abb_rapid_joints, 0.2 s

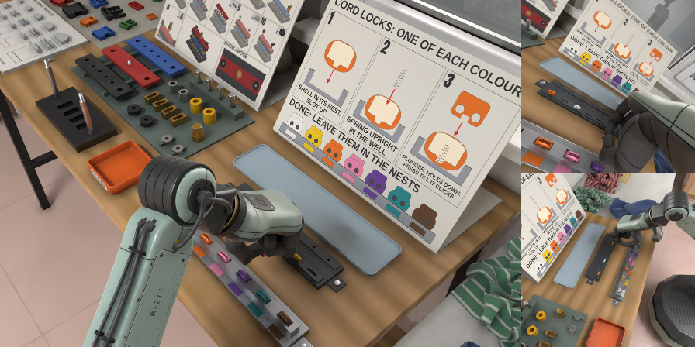R joints -5 10 117 -20 -94 26, 600 -3 52, 1 0 -100, 88 -47 1, 0, tips 22 47 128, 26 64 131, 8 53 77, -13 51 68. Torso joints 585. Base. Camera 162 -255 713, 62 36 -70, 49 -87 -1
MoveAbsJ [-5.5,9.8,117.2,-19.7,-94.1,26.2], vmax, fine, tool0;
g_MoveTo 0.0;
Set_thumb [22.3,47.4,128.1];
Set_index [25.8,64.5,130.8];
Set_middle [8.0,53.3,76.5];
Set_ring [-13.4,50.6,67.6];
Set_torso [585.3];
Set_base [0.0,0.0,0.0];

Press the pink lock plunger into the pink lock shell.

MoveAbsJ [-11.4,9.2,119.6,-22.6,-97.8,29.9], vmax, fine, tool0;
g_MoveTo 0.5;
Set_thumb [23.3,56.2,123.2];
Set_index [26.9,55.8,125.7];
Set_middle [8.0,53.4,76.5];
Set_ring [-13.4,50.6,67.5];
Set_base [-0.1,0.0,0.0];
